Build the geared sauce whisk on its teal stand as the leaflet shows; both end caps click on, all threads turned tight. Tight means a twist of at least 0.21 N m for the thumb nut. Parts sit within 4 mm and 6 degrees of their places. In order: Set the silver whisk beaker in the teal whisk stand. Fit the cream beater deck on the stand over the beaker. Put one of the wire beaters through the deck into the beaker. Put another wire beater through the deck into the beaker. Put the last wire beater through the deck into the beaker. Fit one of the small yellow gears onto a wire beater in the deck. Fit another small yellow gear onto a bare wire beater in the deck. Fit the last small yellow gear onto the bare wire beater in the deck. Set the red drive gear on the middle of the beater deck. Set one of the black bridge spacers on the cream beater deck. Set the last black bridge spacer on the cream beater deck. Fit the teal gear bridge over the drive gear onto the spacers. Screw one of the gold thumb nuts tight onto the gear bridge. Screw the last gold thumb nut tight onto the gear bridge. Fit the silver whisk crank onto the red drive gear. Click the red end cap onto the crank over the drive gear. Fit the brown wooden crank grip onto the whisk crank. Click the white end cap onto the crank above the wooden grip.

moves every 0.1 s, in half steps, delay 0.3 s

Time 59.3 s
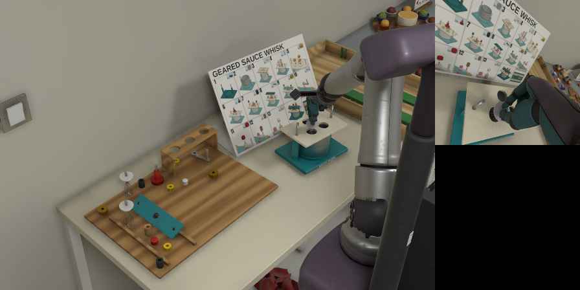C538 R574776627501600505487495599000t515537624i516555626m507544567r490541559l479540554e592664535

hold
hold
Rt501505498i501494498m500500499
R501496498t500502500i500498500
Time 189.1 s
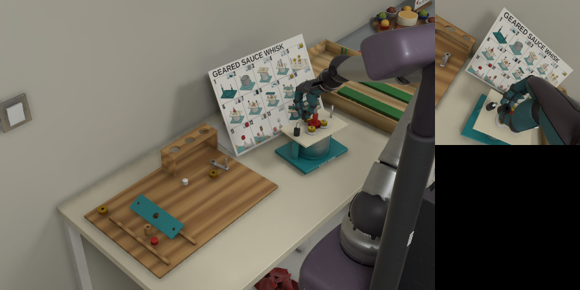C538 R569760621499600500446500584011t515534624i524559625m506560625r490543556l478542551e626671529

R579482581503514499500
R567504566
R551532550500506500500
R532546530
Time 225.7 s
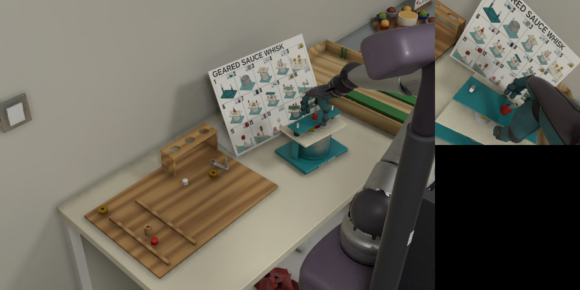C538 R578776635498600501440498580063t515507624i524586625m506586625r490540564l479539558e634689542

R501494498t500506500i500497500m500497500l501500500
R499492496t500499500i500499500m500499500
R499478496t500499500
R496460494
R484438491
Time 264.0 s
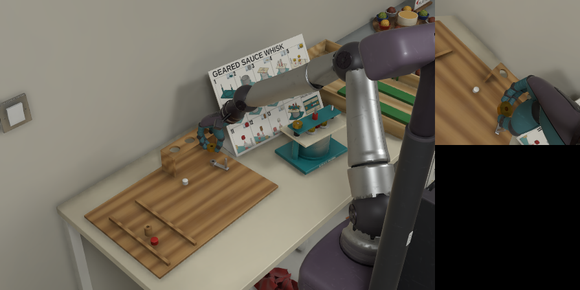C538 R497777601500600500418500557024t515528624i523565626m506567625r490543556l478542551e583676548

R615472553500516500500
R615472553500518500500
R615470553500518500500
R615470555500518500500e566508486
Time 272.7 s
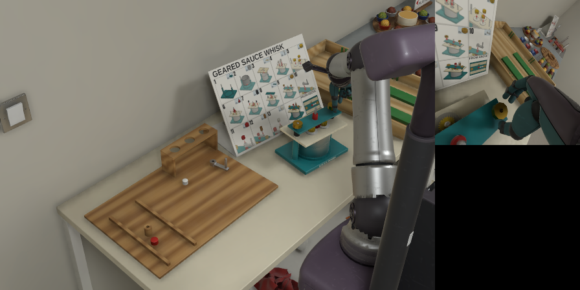C538 R595772648500600500537500593041t510518624i524575625m506574625r490540566l479539559e588673545

R525498532502486501500t502509500
R541498503500484500500t499508500
R547498478500484500500
R541498452500484500500t495501500
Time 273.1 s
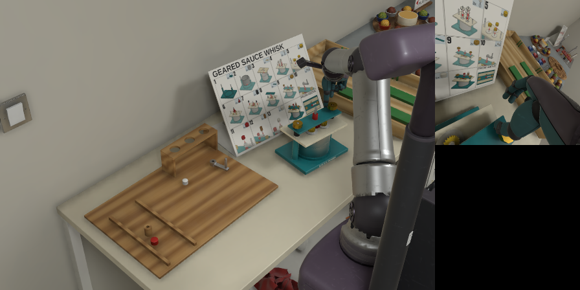C538 R592772657500600500527500596042t518518624i524575625m506574625r490540566l478539559e591679550

R525500437500484500500t492494500
R502502444500484500500t493487501
R480502464500484500500t497484502
R458500494500484500500t499488501e512504502
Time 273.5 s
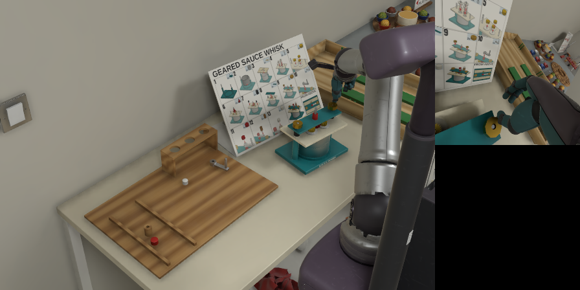C538 R599772654500600500518500598026t518534622i524575625m506574625r490540566l478539559e599678549

R444498515500484500500t501497501
R451498532500484500500t503501500
R467498542500484500500t504505500
R492498544502484501500t504509500
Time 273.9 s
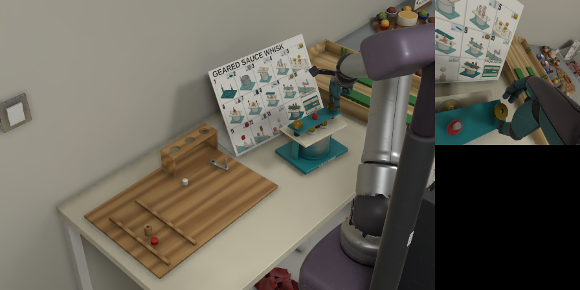C538 R593773649500600500506500600045t512514624i524575625m506574625r490540566l478539559e603675546

R515498537502486501500t501511499
R537496514500486500500t499509499
R551498492500484500500
R552498464500484500500t496500500
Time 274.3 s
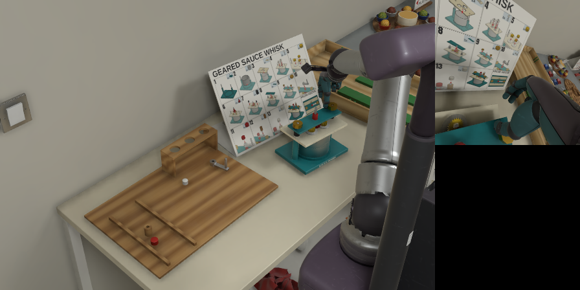C538 R589773657500600500496500600040t518519625i524575625m506574625r490540566l478539559e606682551

R541500446500484500500t494494501
R516502446500484500500t494488502
R490502459500484500500t497485502
R462500481500484500500t499488501
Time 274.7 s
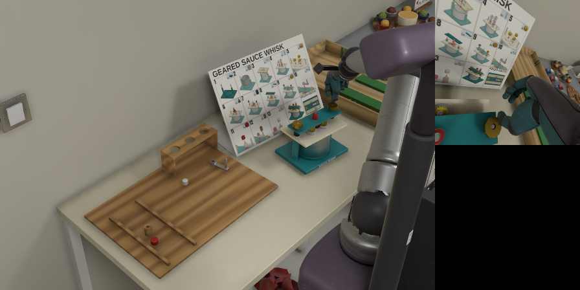C538 R596772655500600500488500599026t517533622i524575625m506574625r490540566l478539559e614683549

R444498498500484500500t501496500
R440500516499484502500t502501500
R454498531499484502500t504505500
R477498539500484500500t504510500
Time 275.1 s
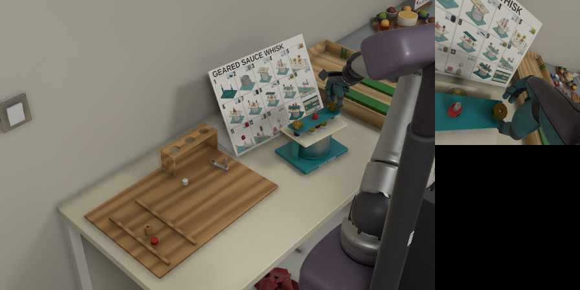C538 R594772649501600500478500598043t512516624i524575625m506574625r490540566l478539559e618680545

R502498539502484501500t501512500
R532498525502486501500t499510499
R553498507502486501500
R558498479500484500500t496500500
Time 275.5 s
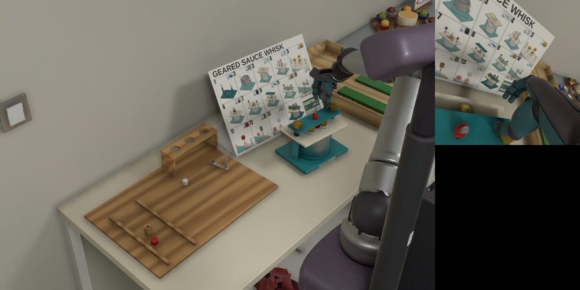C538 R586773654500600499468501595043t518517625i524575625m506574625r490540566l478539559e617686550

R552500458500484500500t495495501
R530502453500484500500t495488502
R507502460500484500500t499485502
Rt500488501
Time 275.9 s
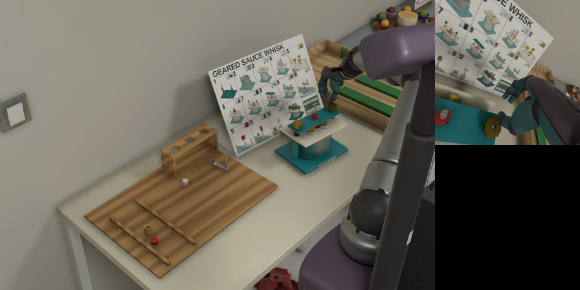C538 R593772655500600500459500591026t517533622i524575625m506574625r490540566l478539559e624691550

Rt501496500
Rt502500500
Rt502502500
R501496496t501502500
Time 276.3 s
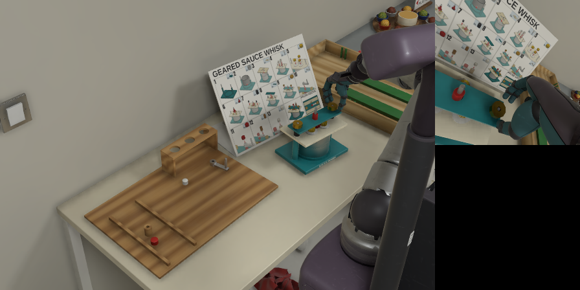C538 R596773650500600500452500588042t513517624i524575625m506574625r490540566l478539559e630690546

R496496494
R472496489500494500500
R447498487500490500500e492500506
R437498498500486500500
R442498515500486500500
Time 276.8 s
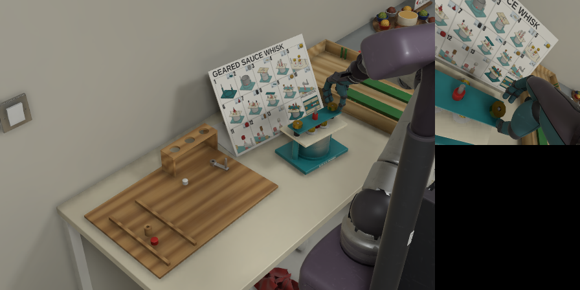C538 R595773649500600500452500587040t515519624i524575625m506574625r490540566l478539559e630690546

R463498530500484500500t503509500
R486500535500484500500t500511499
R519500532502484501500t498510499
R546500521502486501500t496507499
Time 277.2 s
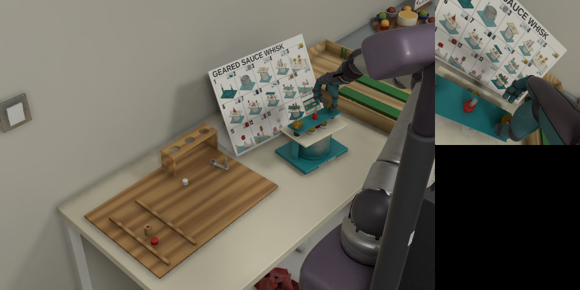C538 R587773649500600500445500584048t516511625i524575625m506574625r490540566l478539559e628691548

R562498497500486500500
R561500474500484500500t494497500
R544500464500484500500t495490502
R514502463500484500500t498486503
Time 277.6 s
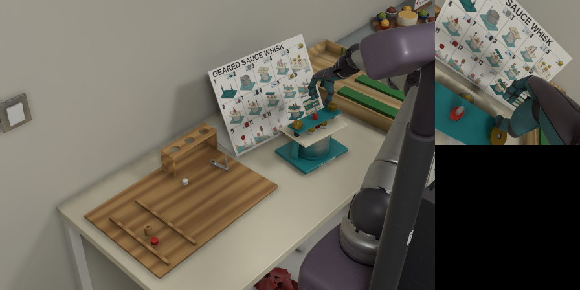C538 R587773655500600500438500578033t519527623i524575625m506574625r490540566l478539559e628699553

R476500465500486500500t500488502
R450500467500486500500t502495500
R439498480500486500500t503499500
R441498500500484500500t505504500
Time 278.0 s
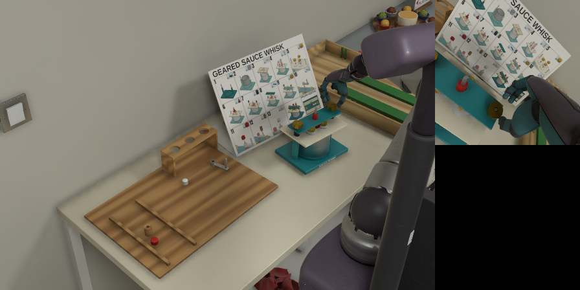C538 R595773651500600500430500572036t512523624i524575625m506574625r490540566l478539559e635700549

R454498519500484500500t504509500
R477500532500484500500t501511499
R508498539500486500500t499510499
R537498533500486500500t497507499
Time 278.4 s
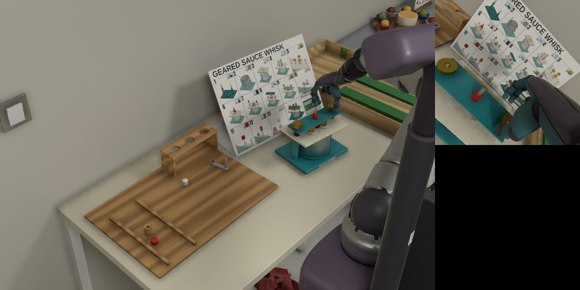C538 R586773647500600500424500565048t515511625i524575625m506574625r490540566l478539559e633699550

R559498513502486501500t495503499
R566500492502486501500t494498500
R552502477500486500500t495492501
R529502470500486500500t498486503e527510488
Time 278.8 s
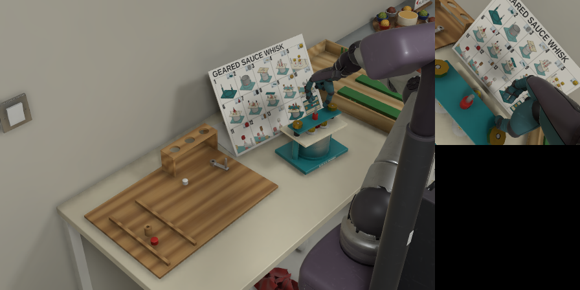C538 R584773653500600499418501557033t520526624i524575625m506574625r490540566l478539559e628706556

R508500463500490500500t500487502
R501498460500492500500t501492501
R501498471500486500500t502498500
R501498485500474500500t502501500
